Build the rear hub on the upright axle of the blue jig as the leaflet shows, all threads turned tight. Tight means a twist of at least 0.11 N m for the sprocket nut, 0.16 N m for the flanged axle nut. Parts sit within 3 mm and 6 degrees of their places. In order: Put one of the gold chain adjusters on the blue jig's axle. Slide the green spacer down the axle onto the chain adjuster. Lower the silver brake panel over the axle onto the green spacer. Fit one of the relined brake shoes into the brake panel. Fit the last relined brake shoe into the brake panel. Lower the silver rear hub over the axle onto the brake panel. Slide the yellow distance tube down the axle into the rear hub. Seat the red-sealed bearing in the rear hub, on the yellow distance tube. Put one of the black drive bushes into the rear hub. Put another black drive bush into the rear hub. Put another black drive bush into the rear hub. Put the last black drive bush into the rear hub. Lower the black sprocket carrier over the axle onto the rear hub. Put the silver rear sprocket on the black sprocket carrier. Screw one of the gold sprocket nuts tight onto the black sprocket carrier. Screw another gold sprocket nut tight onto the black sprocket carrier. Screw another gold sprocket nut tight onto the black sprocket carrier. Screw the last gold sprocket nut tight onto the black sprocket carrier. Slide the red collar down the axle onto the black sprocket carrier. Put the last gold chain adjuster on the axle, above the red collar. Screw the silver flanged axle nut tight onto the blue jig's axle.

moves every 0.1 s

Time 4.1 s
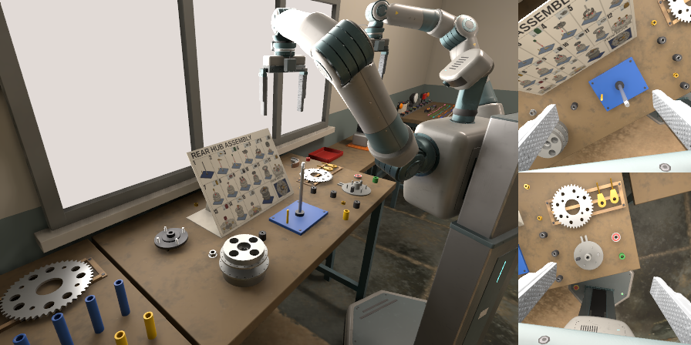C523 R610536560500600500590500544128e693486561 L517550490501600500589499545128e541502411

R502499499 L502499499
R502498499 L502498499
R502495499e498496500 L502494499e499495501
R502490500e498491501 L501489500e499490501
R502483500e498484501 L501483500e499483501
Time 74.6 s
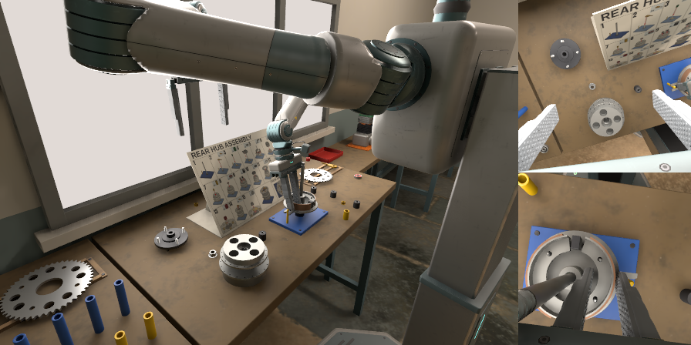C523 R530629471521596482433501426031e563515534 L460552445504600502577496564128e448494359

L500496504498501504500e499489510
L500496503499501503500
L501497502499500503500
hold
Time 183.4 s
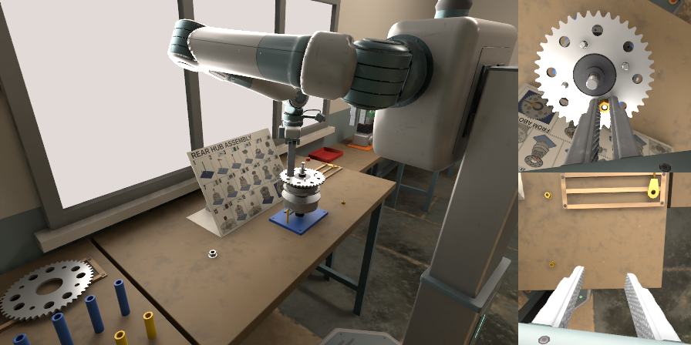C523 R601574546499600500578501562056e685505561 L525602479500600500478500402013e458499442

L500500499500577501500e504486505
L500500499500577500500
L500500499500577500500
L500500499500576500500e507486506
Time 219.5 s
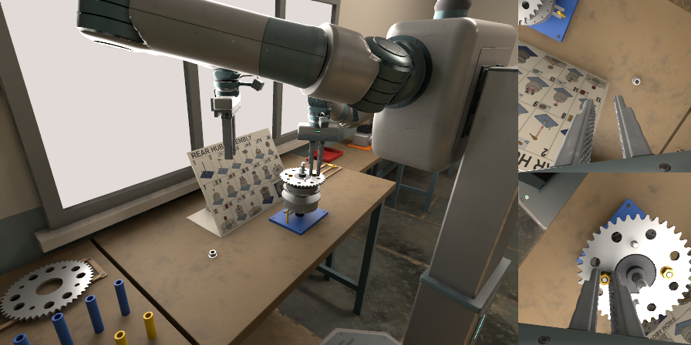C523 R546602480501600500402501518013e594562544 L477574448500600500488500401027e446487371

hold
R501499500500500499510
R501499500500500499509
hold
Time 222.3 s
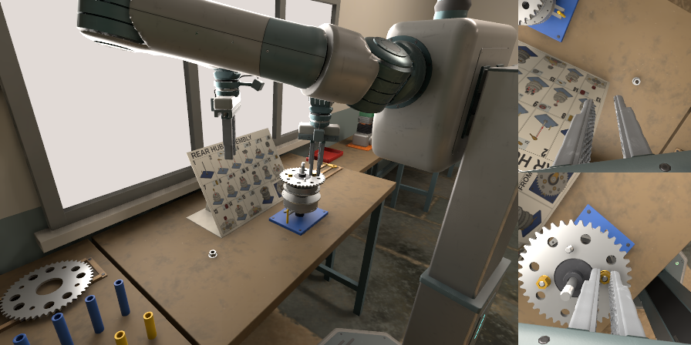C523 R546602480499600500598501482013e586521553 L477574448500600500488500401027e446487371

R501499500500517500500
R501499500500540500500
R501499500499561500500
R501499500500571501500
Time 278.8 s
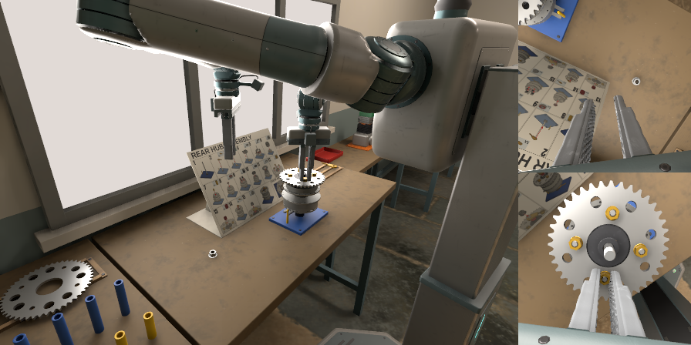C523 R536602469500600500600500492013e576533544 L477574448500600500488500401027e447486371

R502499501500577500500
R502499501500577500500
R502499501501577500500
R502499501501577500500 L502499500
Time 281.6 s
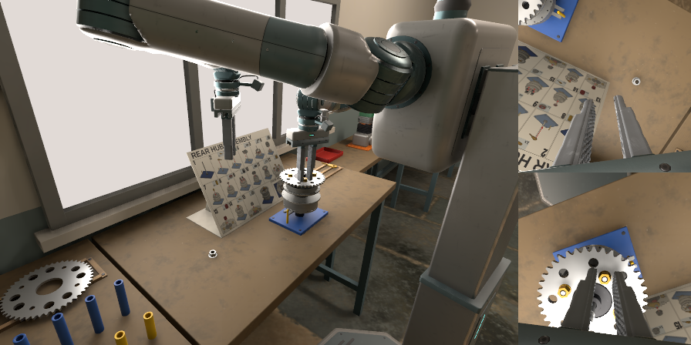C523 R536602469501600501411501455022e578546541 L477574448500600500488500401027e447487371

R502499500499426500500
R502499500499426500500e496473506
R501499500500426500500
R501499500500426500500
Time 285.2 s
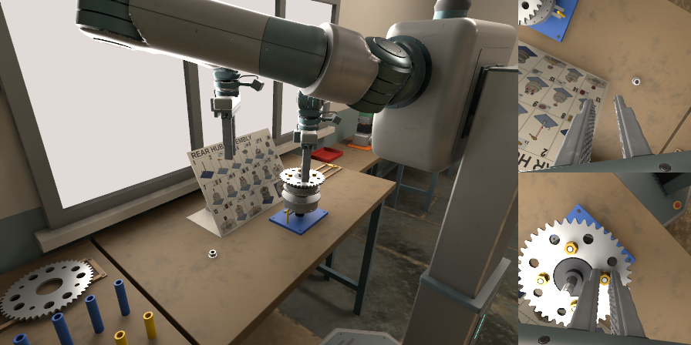C523 R536602469500600500479500402013e576536543 L477574448500600500488500401027e447486371

R504499501500558500500
R506499501501548500500
R507499501501541500500
R508499501501533500500e503507500
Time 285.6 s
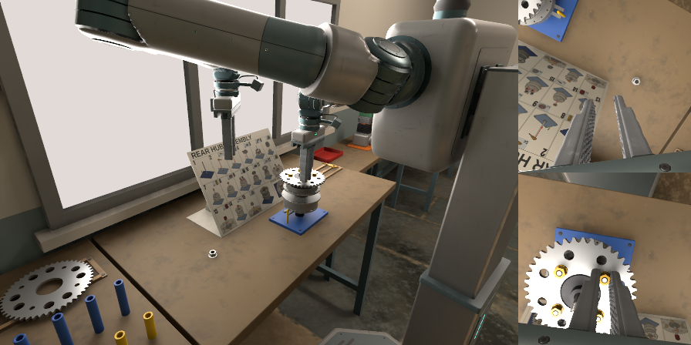C523 R537602469500600500431500427013e578541543 L477574447501600500488500401027e447486371

R507499501500521499500e502503501
R507499501500511499500
hold
hold
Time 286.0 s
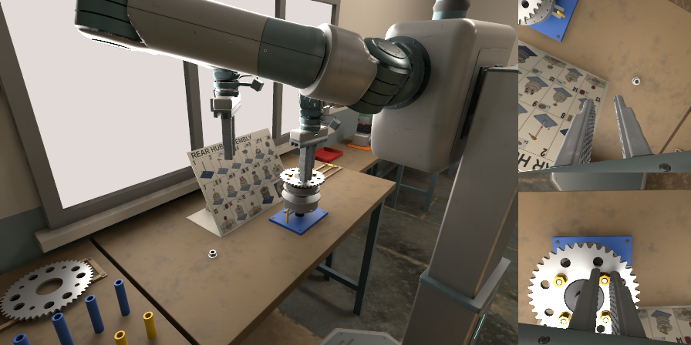C523 R537602469499600500423499437014e578542543 L477574447501600500488500401027e447487371

hold
R503499501501501498510
R500498501501501498513
hold
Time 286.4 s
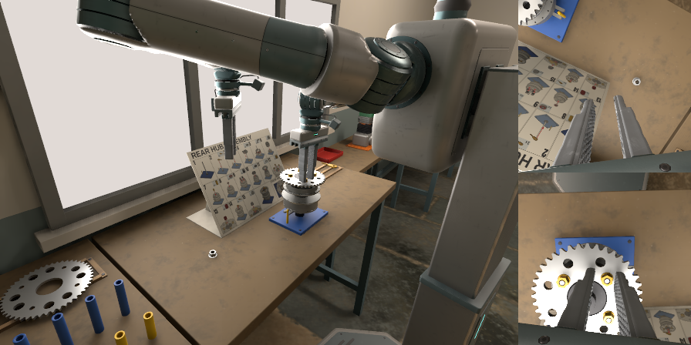C523 R538602469500600500422501438027e578542543 L477574448500600500488500401027e447486371

R497497500500500500515
R499488500
R501475502500498500500
R506461511499493500500
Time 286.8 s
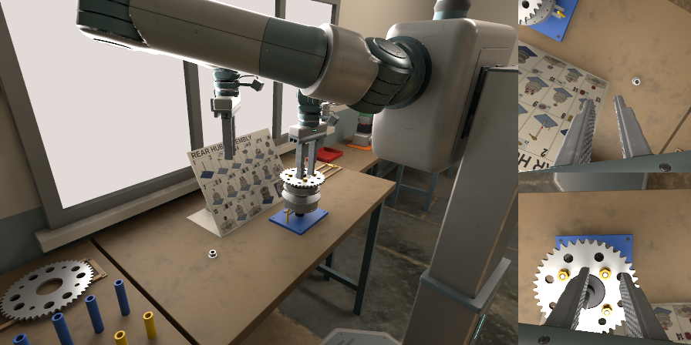C523 R537597470501600500423501437042e577540543 L477574448501600500488500401027e447487371

R510454523499485499500e513455523
R516460542498478498500e531449535
R520471559498472498500e548457541
R524487571498469497500e562477542
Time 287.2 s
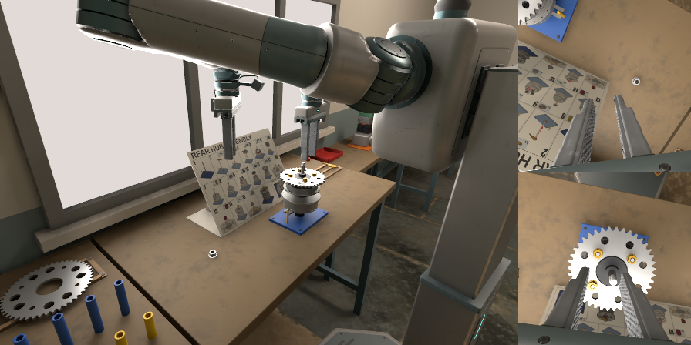C523 R541585483502600499440500420042e585525552 L477574448500600500488500401027e447487371

R525499577498468497500e568491538
R524509580499468497500e568499532
R522515581499468497500e565501526
R519519581500469497500
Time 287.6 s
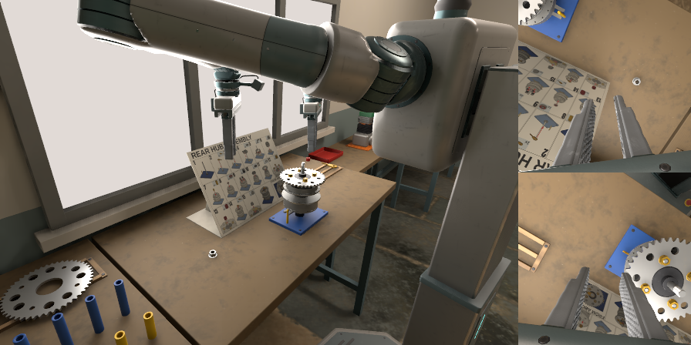C523 R549588509506600498473500404042e607523563 L477574448500600500488500401027e447487371

R517522581500470497500
R515525580500471498500
R513528580500472498500
R511530580501472498500
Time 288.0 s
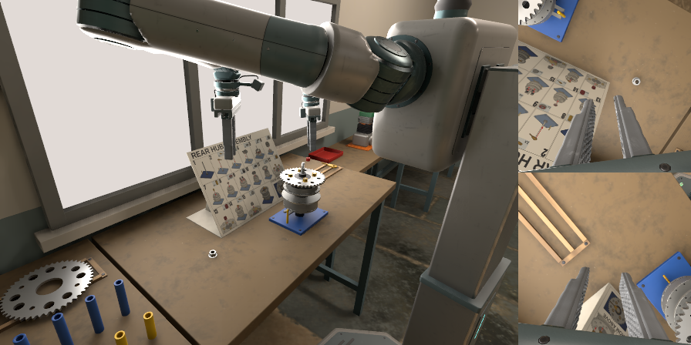C523 R553597536509600500505499400042e624525568 L477574448500600500488500401027e447487370

R510532580502473498500
R510532579502472498500
R509532579502472498500
R510531580502471498500
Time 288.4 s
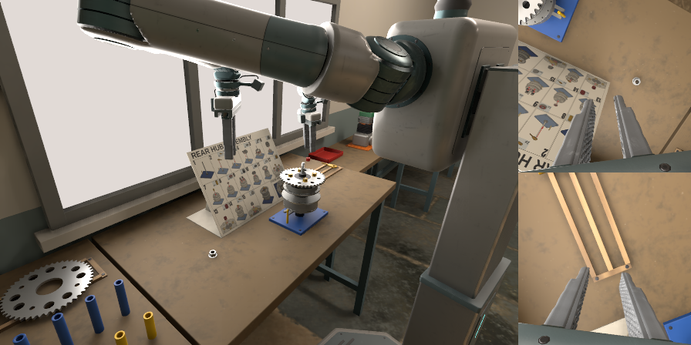C523 R556607562512599504535499406042e632527568 L477574448500600500488500401027e447487370

R511530580502471498500
R512529581503470498500
R512528581503469498500
R513527581503469498500
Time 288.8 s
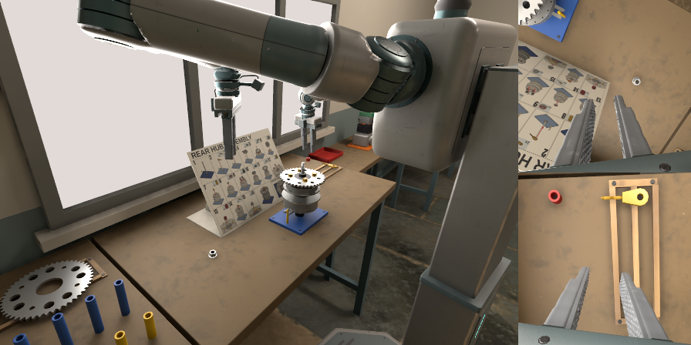C523 R561617588512599509564499423042e634529568 L477574448500600500488500401027e447487370

R513525581503469498500
R514524579504470499500
R513523576504471499500
R511525564504474500500
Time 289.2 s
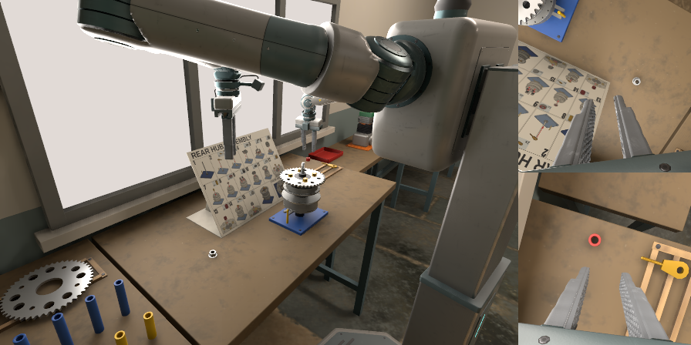C523 R566626614510598515586499448042e633532568 L477574448500600500488500401027e447487370

R508527550503477500500
R504525531503484500500
R501521515
R499513505
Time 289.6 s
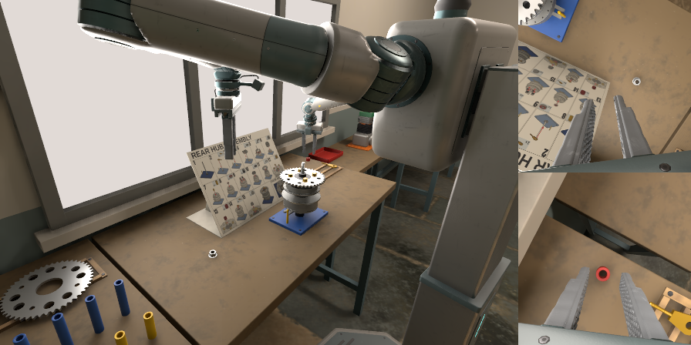C523 R567634625507598519593500464042e629537566 L477574448500600500488500401027e447487370

hold
hold
hold
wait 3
R500499498
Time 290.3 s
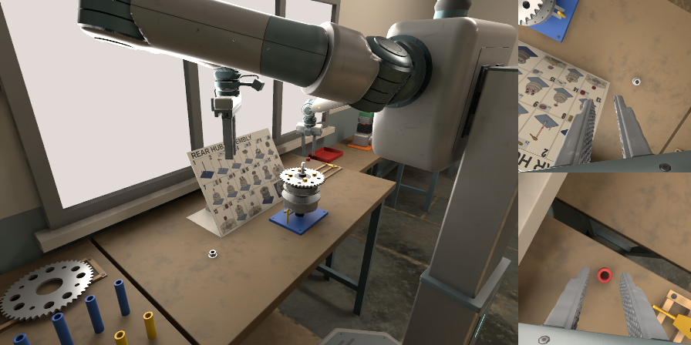C523 R567635625507598520593500464042e628538566 L477574448500600500488500401027e447487370

hold
hold
hold
R502507499
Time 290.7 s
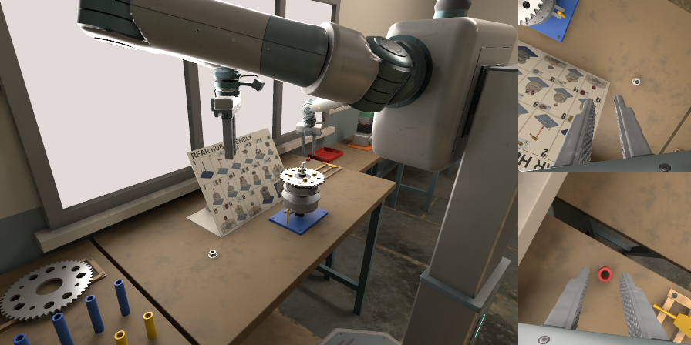C523 R567635625507598520593500464042e628538566 L477574448500600500488500401027e447487370

R502514499
R502519499
R502518500
R502512500
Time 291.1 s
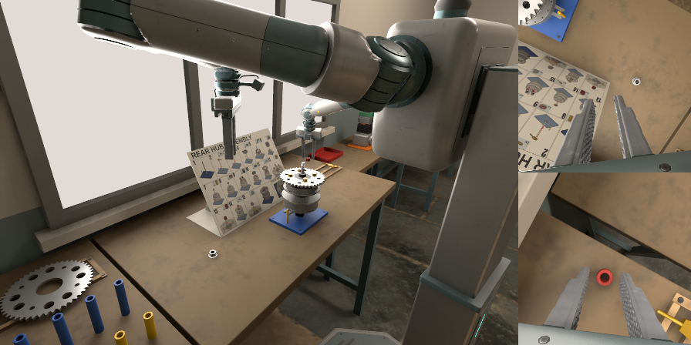C523 R567641625507598519593500464042e626541565 L477574448500600500488500401027e447487370

hold
hold
hold
R501499499500500500460
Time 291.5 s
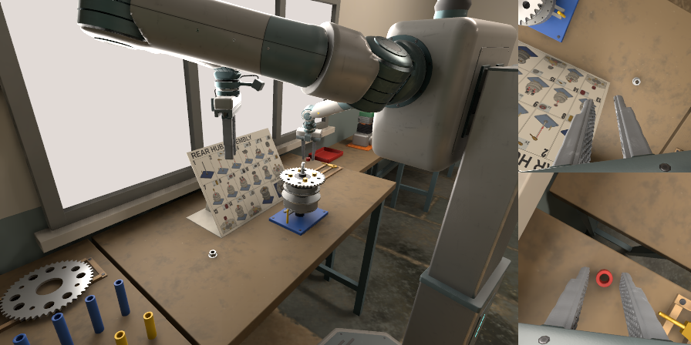C523 R567642625507598520593500464041e626542564 L477574448500600500488500401027e447487370

R501499499500500500460
R500499499500500500473
hold
hold
R501499499
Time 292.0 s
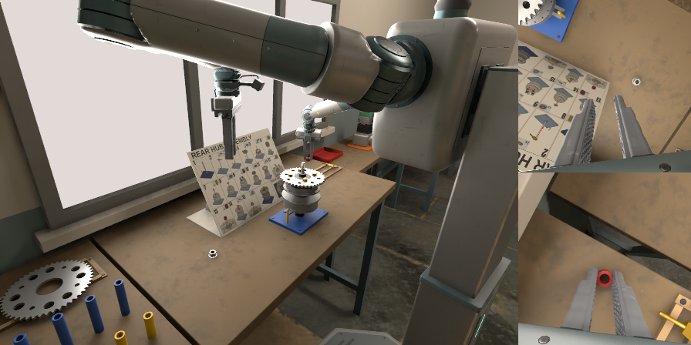C523 R567642625507598520593500464020e625543564 L477574448500600500488500401027e447487370

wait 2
R501489495
R499479489
R495470472
R492469453
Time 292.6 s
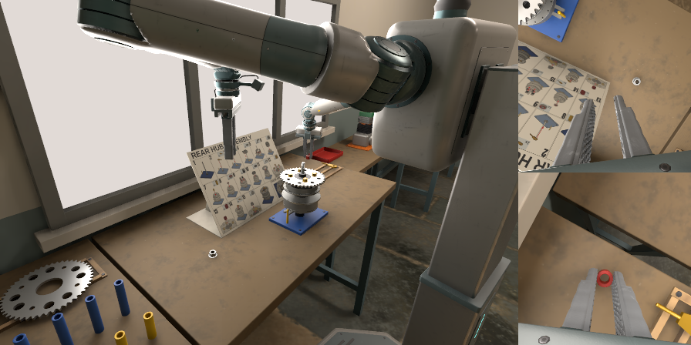C523 R566637622507598520593500464020e629539566 L477574448500600500488500401027e447487370

R489469436
R487470426
R486470421
R485470419
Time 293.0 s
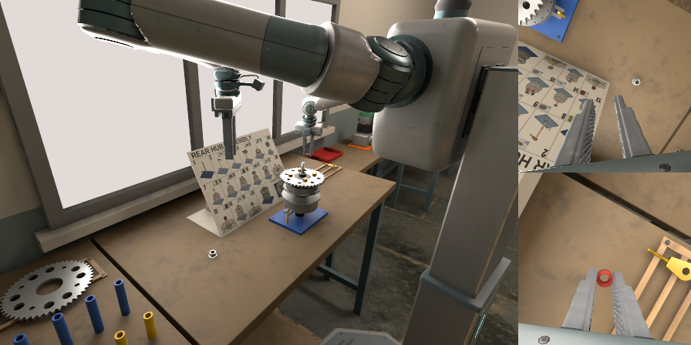C523 R562628600507598521593501464020e636533568 L477574448500600500488500401027e447487370

R485470419
R485469419
R485469418
R485469418
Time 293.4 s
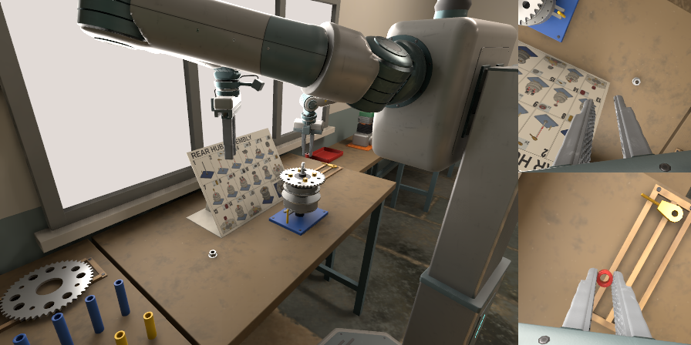C523 R556618574507598520593501464020e634530568 L477574448500600500488500401027e447487371

R485470419
R485470419
R485471419
R485470419e451493490
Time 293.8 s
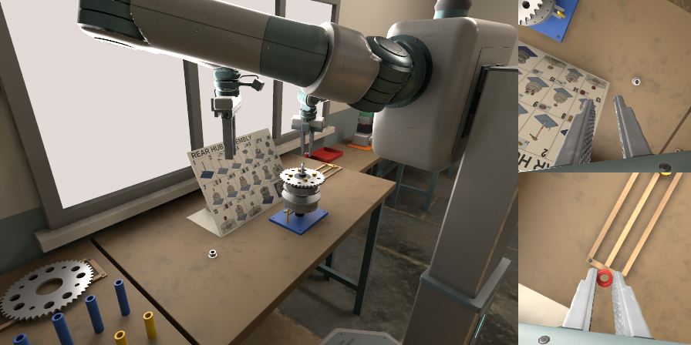C523 R551608548507598520593501464020e624528567 L477574448500600500488500401027e447487371

R485470419e446491487
R486469419
R486470419
R486470420e435477475
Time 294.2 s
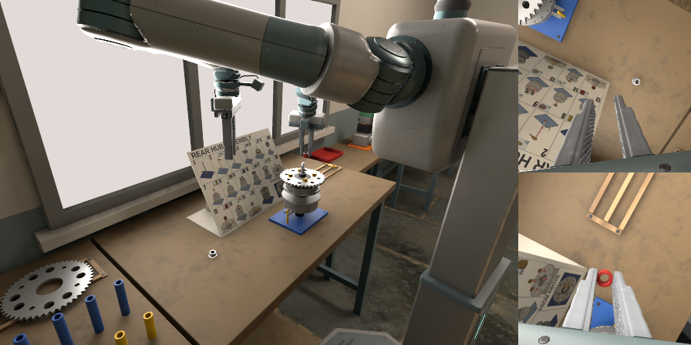C523 R545598522507598520593501464020e605525562 L477574448500600500488500401027e447487371

R485470420e433474470
R486470422e432464464
R488473428e439464463
R490476438e449471466
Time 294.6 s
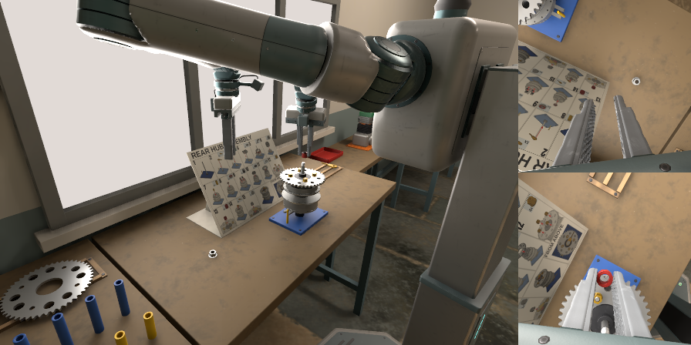C523 R539589497507598520593501464020e583515552 L477574448500600500488500401027e447486371

R493482453e463481471
R496487468
R499493483
hold
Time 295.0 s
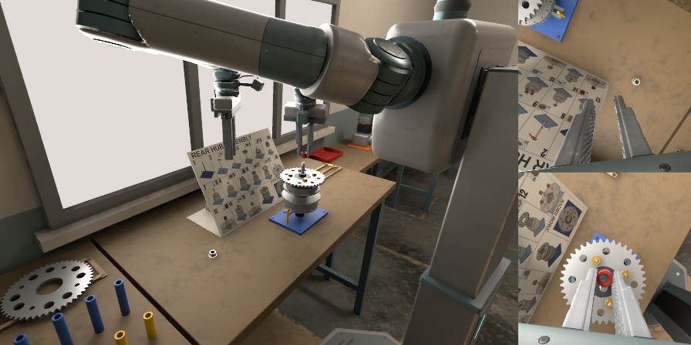C523 R537584484507598520593500464020e573510544 L477574448500600500488500401027e447487371

hold
hold
hold
hold
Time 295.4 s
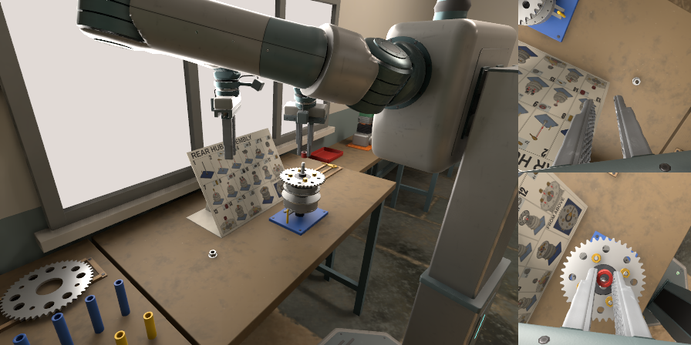C523 R537584483507598520593500464020e573510544 L477574448500600500488500401027e447487371

hold
R502500500
R503500501
hold
hold
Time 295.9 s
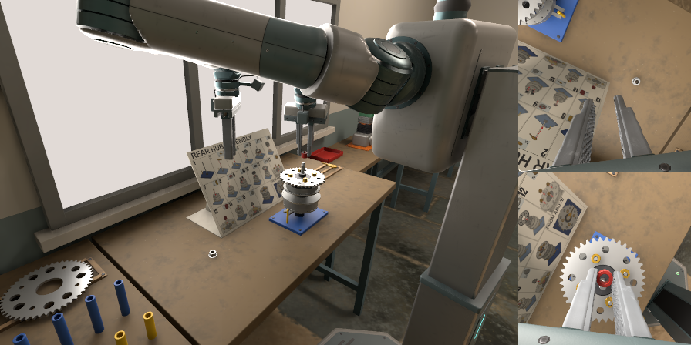C523 R537584483507598520593500464020e573510544 L477574448500600500488500401027e447487371

hold
hold
R499501492
R497503486
R497506486
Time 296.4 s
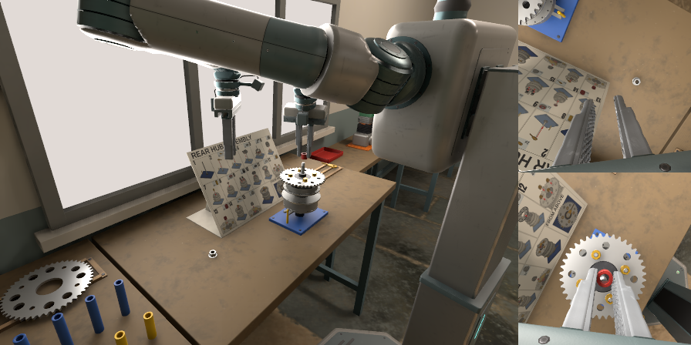C523 R536585481507598520593500464020e571510543 L477574448500600500488500401027e447487371

R499509490
R501511496
R502511499
R502508500
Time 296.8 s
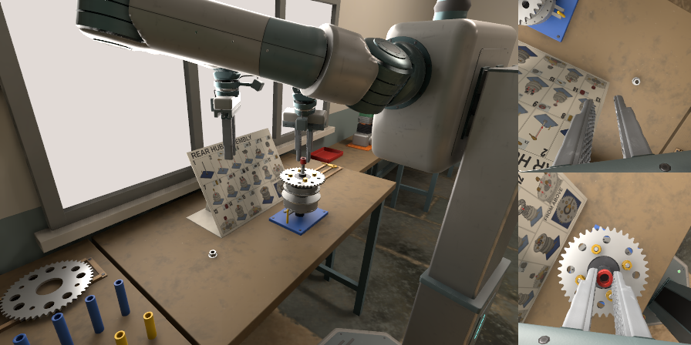C523 R536589479507598520593500464020e569513541 L477574448500600500488500401027e447487371

hold
hold
hold
hold
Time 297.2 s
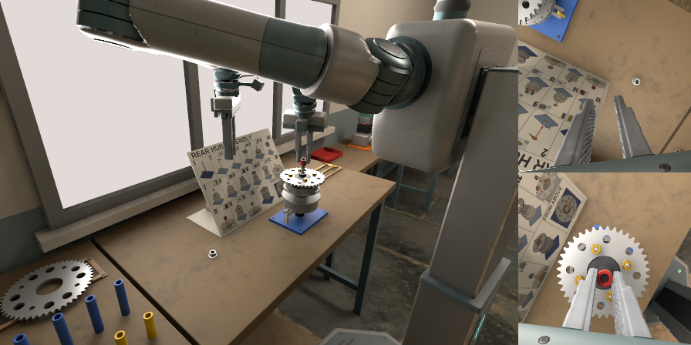C523 R536589479507598520593500464020e569514541 L477574448500600500488500401027e447487371

R501510500
R501520500
R502525500
R502521500
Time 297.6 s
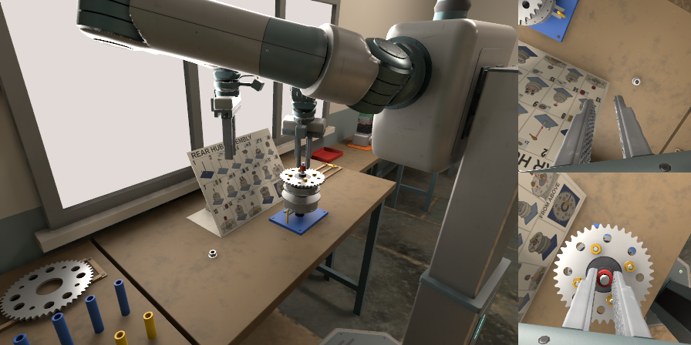C523 R536595479508598520593500464020e569517541 L477574448500600500488500401027e447487371

R502512500
hold
R502501500
hold
hold
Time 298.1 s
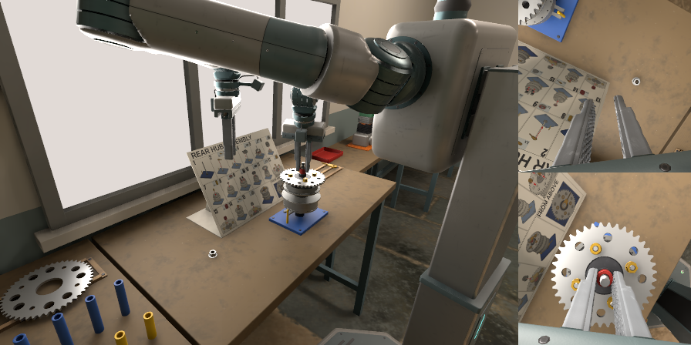C523 R536597479507598520593500464020e569519541 L477574448500600500488500401027e447487371

R502501500500500500514
hold
hold
hold
